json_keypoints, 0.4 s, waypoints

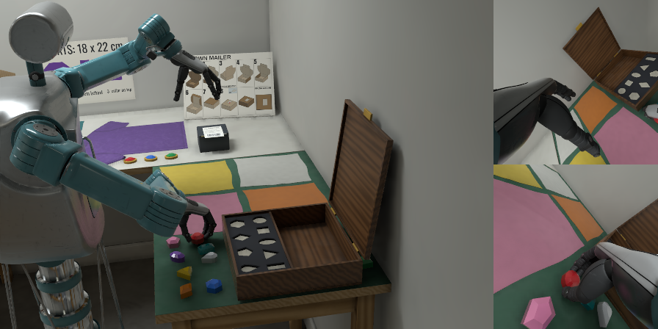R 405 -32 23, 0 0 -100, 98 20 0, 32, tips 15 22 124, 21 69 125, 4 69 125. L 460 119 395, 0 0 -100, -97 24 0, 96, tips 15 12 123, 21 -106 124, 4 -106 125. Base. Camera 233 -1500 899, 20 89 -41, 97 -24 -5
{"right": {"points": [405.8, -31.6, 142.9, 380.0, -36.9, 22.9, 431.0, -26.3, 22.8], "thumb": [15.4, 21.6, 124.3], "index": [20.8, 68.8, 125.0], "middle": [3.9, 68.7, 125.3]}, "left": {"points": [459.4, 119.5, 515.3, 403.5, 133.4, 395.1, 516.0, 105.1, 395.5], "thumb": [15.2, 12.0, 123.1], "index": [21.2, -105.7, 124.2], "middle": [4.1, -106.2, 125.3]}, "base": [0.0, 0.0, 0.000]}

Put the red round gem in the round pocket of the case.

{"right": {"points": [421.3, -34.4, 207.4, 402.7, -38.8, 87.4, 439.5, -29.6, 87.3], "thumb": [16.3, 32.4, 122.3], "index": [21.2, 62.3, 123.4], "middle": [4.2, 64.4, 123.5]}, "base": [-0.1, 0.1, 0.000]}
